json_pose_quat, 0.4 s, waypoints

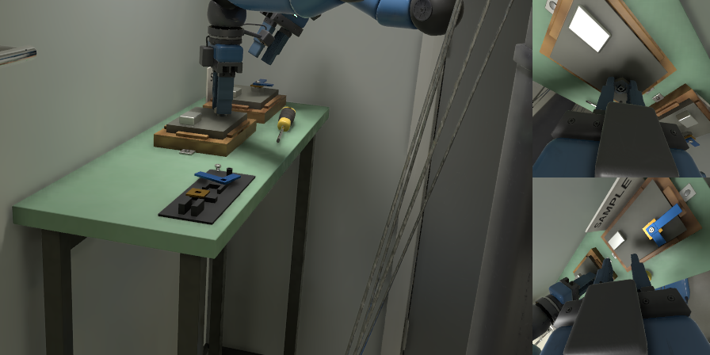R 391 -369 135, 45 16 -88, -59 -68 -43, 35. L 448 -168 60, 1 0 -100, 37 -93 0, 26. Base. Camera 275 1188 376, 5 -95 -32, -99 -8 6
{"right": {"position": [0.391, -0.369, 0.135], "rotation": [0.163, -0.898, 0.365, -0.186], "gripper": 0.035}, "left": {"position": [0.448, -0.168, 0.060], "rotation": [0.001, 0.982, 0.186, 0.003], "gripper": 0.026}, "base": [0.000, 0.000, 0.000]}

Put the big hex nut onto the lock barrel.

{"left": {"position": [0.448, -0.167, 0.060], "rotation": [0.000, 0.960, -0.279, 0.000], "gripper": 0.016}}
